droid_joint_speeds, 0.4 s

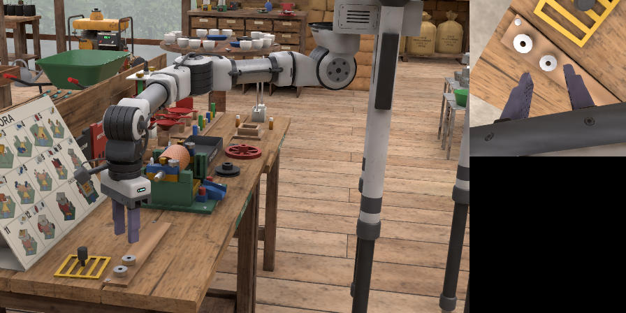R joints -21 88 -95 68 -90 84 36, 604 523 881, 0 1 -100, 80 -60 0, 40. Torso joints 669. Base. Camera 191 1586 1399, 17 -94 -30, -98 -19 2

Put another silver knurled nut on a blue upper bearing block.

[-0.01, -0.02, -0.01, -0.02, -0.01, -0.02, 0.08, 0.64, 0.000, 0.000, 0.000, 0.000]
